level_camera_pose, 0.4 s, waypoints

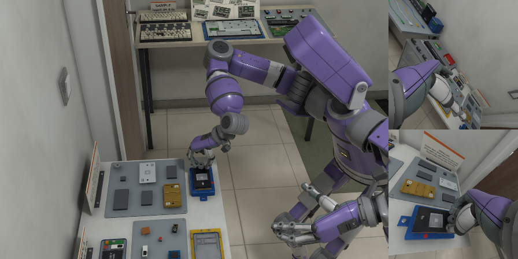R 17 976 1016, 0 100 0, -94 0 34, 26, tips 15 26 124, 24 67 125, 6 67 125, -10 41 66. L 207 687 581, -65 31 69, 62 -31 72, 96, tips 15 12 123, 21 -106 124, 4 -106 125, -13 -107 122. Base. Camera 1029, 0 63 78, 100 1 0
R504744504500600500406500534026t500500500i500500500m500500500r500500500 L552672395435531569562469572096t500500500i500500500m500500500r500500500 B500500500

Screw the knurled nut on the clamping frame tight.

R504744504500600501416501446026i500499500
